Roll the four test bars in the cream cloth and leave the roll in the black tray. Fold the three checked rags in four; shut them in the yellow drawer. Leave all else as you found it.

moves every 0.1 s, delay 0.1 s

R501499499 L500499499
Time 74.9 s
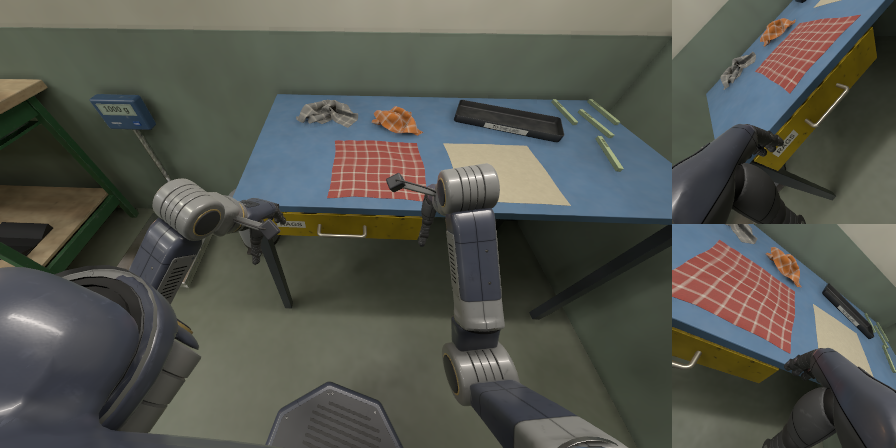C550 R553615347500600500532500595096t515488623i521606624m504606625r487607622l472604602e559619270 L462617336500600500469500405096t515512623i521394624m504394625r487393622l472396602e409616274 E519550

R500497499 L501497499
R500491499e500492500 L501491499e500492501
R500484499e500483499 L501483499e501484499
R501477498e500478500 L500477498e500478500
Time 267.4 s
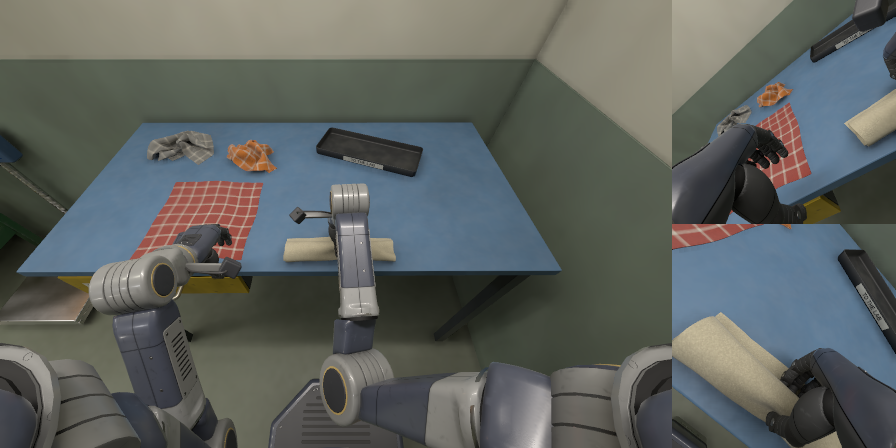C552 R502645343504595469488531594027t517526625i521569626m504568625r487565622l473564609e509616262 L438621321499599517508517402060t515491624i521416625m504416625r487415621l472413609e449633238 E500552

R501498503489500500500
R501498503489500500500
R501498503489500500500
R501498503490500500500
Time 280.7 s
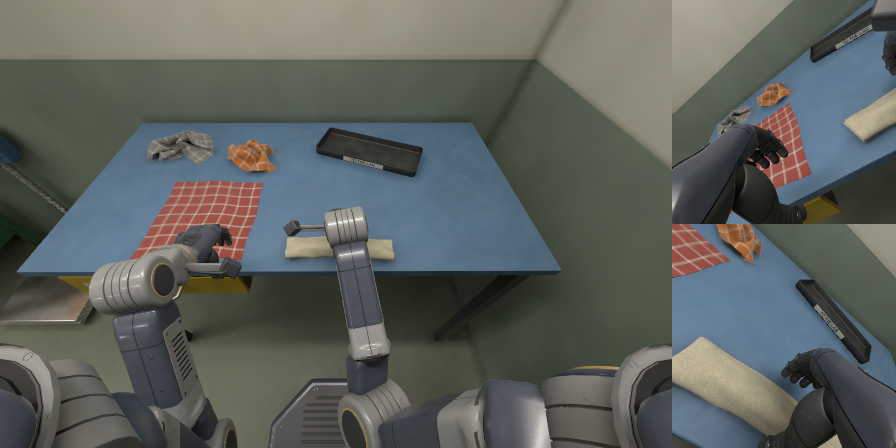C552 R501640345500600501499499600077t515501625i521593626m504593625r487593622l472594607e516623251 L438621322499599517508517402060t515491624i521416625m504416625r487415621l472413609e449633238 E500552

R501508498
R501508498
R501507499
R500507499
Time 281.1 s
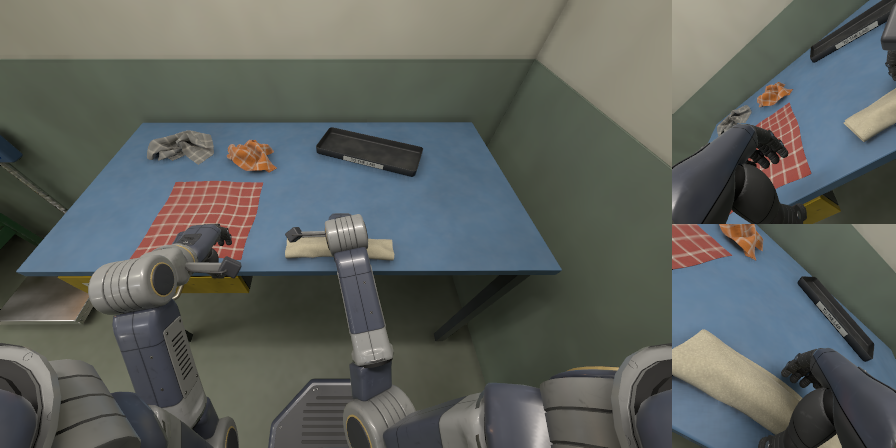C552 R501644345500600502499498600078t515501625i521593626m504593625r487593622l472595607e518625249 L438621322499599517508517402060t515491624i521416625m504416625r487415621l472413609e449633238 E500552

R500506499
hold
hold
hold
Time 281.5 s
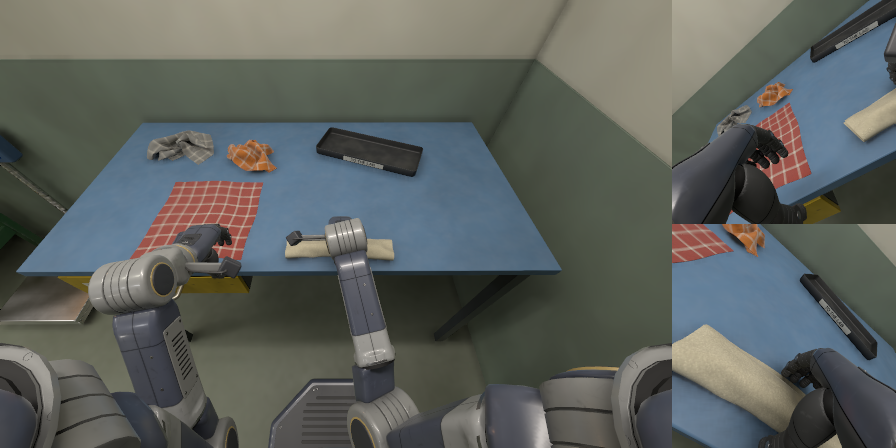C552 R501646345500600502499498600078t515501625i521593626m504593625r487593622l472595607e520625248 L438621322499599517508517402060t515491624i521416625m504416625r487415621l472413609e449633238 E500552

Rt500502500m500499500r500498500l500498501
Rt501509501i500496501m500497500
Rt500502500i500499500m500499500
Rt500510500i500495500m500497500
Rt500499499i500499499r500498500l500498501
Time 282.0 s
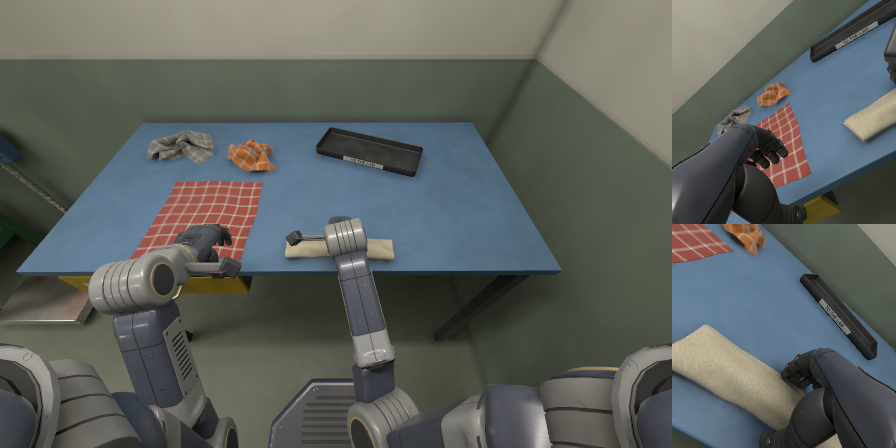C552 R501646345500600502499498600070t515506625i521591626m504591625r487592622l472593608e520625248 L438621322499599517508517402060t515491624i521416625m504416625r487415621l472413609e449633238 E500552

R501500498t500499500i500501500m500499500
Rt500496500i500500499m500499500
Rt500498500i500499500
Rt500502500i500497500m500497500r500497500l500498501
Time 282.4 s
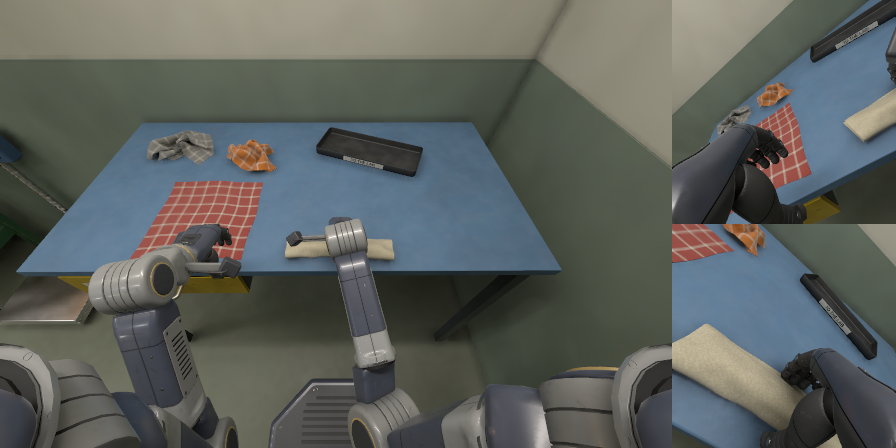C552 R501646345500600502499498600069t515505625i521589625m504589625r487590622l473591609e520625248 L438621322499599517508517402060t515491624i521416625m504416625r487415621l472413609e449633238 E500552

Rm500499500
Rt500510500i500495500m500497500
Rt500501500i500499500m500499500
Rt500508500i500495500m500496500r500494500l500496500
Rt500501500i500498500m500499500l500494500
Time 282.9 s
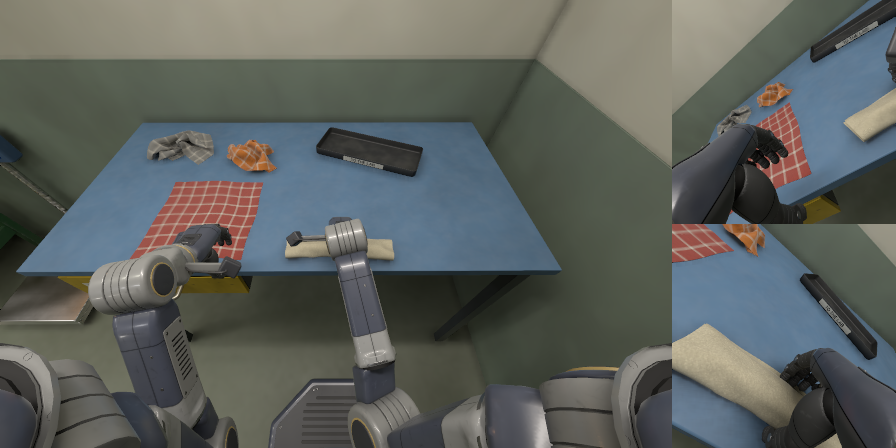C552 R501646345500600502499498600060t515511625i521585626m504586625r487587622l473589609e520625248 L438621322499599517508517402060t515491624i521416625m504416625r487415621l472413609e449633238 E500552

Rt500507499i500495500m500498500r500495500l500495500
Rt500502500i500495500m500495500r500495500l500496500
Rt500503500r500495500l500496500
Rt500503500i500495500m500495500r500495500l500496500
